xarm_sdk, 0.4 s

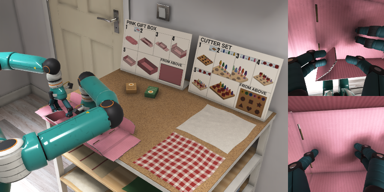R 541 -51 18, 1 1 -100, 0 100 1, 93, tips 0 -55 145, 12 53 146, -12 57 146. L 488 74 49, 0 -15 -99, 1 -99 15, 43, tips 0 31 130, 12 -30 130, -12 -29 130. Base. Camera -197 -973 897, 65 55 -53, 64 -76 0
right.set_servo_cartesian([540.5, -50.6, 18.0, 179.6, 0.3, -179.9])
right.set_gripper_position(627)
right.move_thumb(0.0, -54.9, 144.8)
right.move_index(11.5, 53.5, 145.7)
right.move_middle(-11.5, 57.0, 146.1)
left.set_servo_cartesian([488.3, 73.9, 49.0, 171.6, 0.2, 0.8])
left.set_gripper_position(290)
left.move_thumb(0.0, 30.8, 129.7)
left.move_index(11.5, -29.8, 130.4)
left.move_middle(-11.5, -29.0, 130.3)
base.move(0.0, 0.0, 0.0)

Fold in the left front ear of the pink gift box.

right.set_servo_cartesian([541.6, -54.3, -1.0, 180.2, -0.2, -180.2])
right.set_gripper_position(526)
right.move_thumb(0.0, -49.8, 145.8)
right.move_index(11.5, 49.7, 146.9)
right.move_middle(-11.5, 51.9, 147.2)
left.set_servo_cartesian([490.0, 105.5, 48.0, 171.6, 0.4, 0.8])
left.move_thumb(0.0, 31.3, 129.4)
left.move_index(11.5, -29.4, 130.3)
left.move_middle(-11.5, -30.0, 130.3)
base.move(0.1, 0.0, 0.0)
